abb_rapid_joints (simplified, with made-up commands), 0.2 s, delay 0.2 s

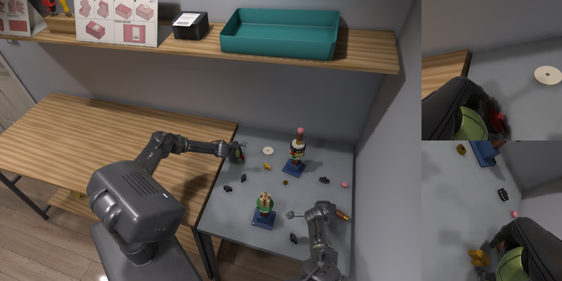R joints 75 9 -113 49 55 -30 28, 665 -65 799, 21 -27 -94, 79 62 0, 25, tips 15 19 124, 15 74 125, 6 44 75, -10 40 66, -21 39 59. L joints 65 49 -98 63 35 -37 115, 619 426 786, 30 -22 -93, -59 -81 0, 28, tips 15 -16 125, 15 -74 126, 6 -43 73, -10 -40 65, -21 -39 59. Torso joints 461. Base. Camera 67 -324 1889, 32 62 -72, 82 -56 -11
T_ROB_R: MoveAbsJ [74.9,8.7,-113.1,49.3,54.5,-29.5,27.8], v10, fine, tool0;
T_ROB_R: g_MoveTo 24.6;
T_ROB_R: Set_thumb [15.1,19.4,124.5];
T_ROB_R: Set_index [15.1,74.4,125.1];
T_ROB_R: Set_middle [6.3,43.6,74.8];
T_ROB_R: Set_ring [-10.2,40.5,66.3];
T_ROB_R: Set_little [-21.2,39.1,59.3];
T_ROB_L: MoveAbsJ [64.6,48.8,-98.4,63.4,34.9,-36.5,115.2], v10, fine, tool0;
T_ROB_L: g_MoveTo 27.9;
T_ROB_L: Set_thumb [15.3,-15.8,124.6];
T_ROB_L: Set_index [15.0,-73.9,125.7];
T_ROB_L: Set_middle [6.4,-43.4,72.7];
T_ROB_L: Set_ring [-9.9,-39.9,64.7];
T_ROB_L: Set_little [-21.3,-39.4,58.6];
Set_torso [461.1];
Set_base [0.0,0.0,0.0];

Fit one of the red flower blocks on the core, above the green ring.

T_ROB_R: MoveAbsJ [74.9,8.7,-113.1,49.4,54.5,-29.5,27.8], v10, fine, tool0;
T_ROB_R: g_MoveTo 24.9;
T_ROB_R: Set_thumb [15.0,18.8,124.8];
T_ROB_R: Set_index [14.9,74.2,125.9];
T_ROB_R: Set_middle [6.3,44.3,74.3];
T_ROB_R: Set_ring [-10.3,40.6,66.6];
T_ROB_R: Set_little [-20.9,39.1,58.9];
T_ROB_L: MoveAbsJ [68.0,54.2,-96.8,83.7,30.7,-51.3,121.2], v500, fine, tool0;
T_ROB_L: g_MoveTo 25.1;
T_ROB_L: Set_thumb [15.3,-17.6,124.5];
T_ROB_L: Set_index [15.0,-72.0,125.5];
T_ROB_L: Set_middle [6.4,-43.5,72.6];
T_ROB_L: Set_ring [-9.9,-40.0,64.6];
T_ROB_L: Set_little [-21.0,-39.4,58.5];
